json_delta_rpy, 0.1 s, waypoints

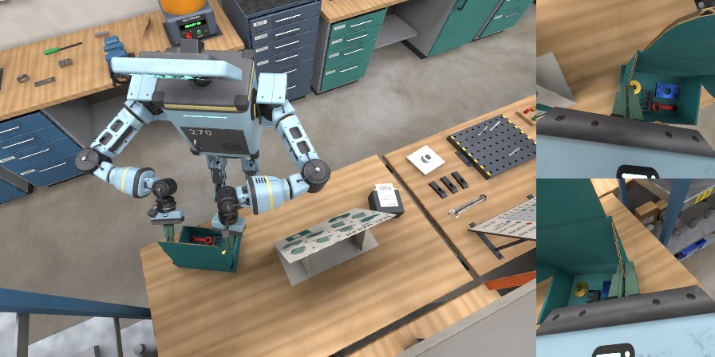R 523 -110 171, 79 11 -60, 14 -99 1, 2. L 517 128 191, 46 -3 -89, -10 -99 -1, 2. Base. Camera 766 335 1151, -49 -8 -87, -10 99 -4

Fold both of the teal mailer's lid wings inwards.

{"right": {"position": {"x": -6.9, "y": 14.0, "z": -6.7}, "rotation": {"roll": 2.6, "pitch": -3.3, "yaw": -10.7}, "grip": 0.00}, "left": {"position": {"x": -7.8, "y": -12.6, "z": -6.2}, "rotation": {"roll": -1.9, "pitch": -3.9, "yaw": 11.0}, "grip": 0.00}, "base": {"forward": 0.0, "left": 0.1, "turn_left": 0.0}}
